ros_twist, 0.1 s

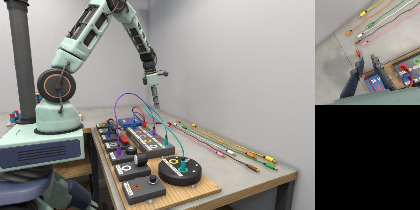R 508 276 128, 23 7 -97, -25 -96 -13, 28. Base. Camera 86 -691 309, 40 90 -17, 92 -40 1

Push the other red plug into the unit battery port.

twist: {linear: {x: 0.039, y: 0.146, z: -0.030}, angular: {x: -0.43, y: -1.08, z: 0.16}}
gripper: {position: 0.028}
cmd_vel: {linear: {x: 0.000, y: 0.000}, angular: {z: 0.00}}
